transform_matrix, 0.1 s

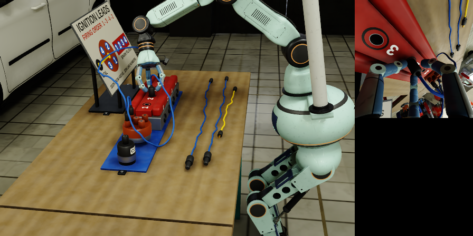R 523 210 112, -18 51 -84, -28 80 54, 36, tips 0 -26 146, 22 13 146, -23 13 146. Base. Camera 130 1872 770, 16 -89 -42, -99 -16 -3
matrix: -0.943 -0.279 -0.182 0.523 -0.333 0.796 0.505 0.210 0.004 0.537 -0.843 0.112; gripper: 0.036; thumb: 0.000 -0.026 0.146; index: 0.022 0.013 0.146; middle: -0.023 0.013 0.146
base: 0.000 0.000 0.000

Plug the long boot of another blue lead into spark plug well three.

matrix: -0.943 -0.279 -0.183 0.523 -0.333 0.796 0.505 0.208 0.005 0.537 -0.843 0.117; index: 0.023 0.013 0.146
